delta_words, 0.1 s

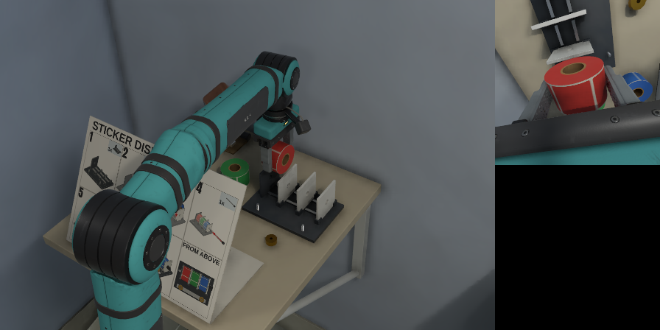R 17 993 1169, 0 100 0, -61 0 -79, 69. Base. Camera 1946, -3 65 75, 100 5 0

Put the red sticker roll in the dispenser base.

R down 5 away 8 ccw 2 close 10 B500500500
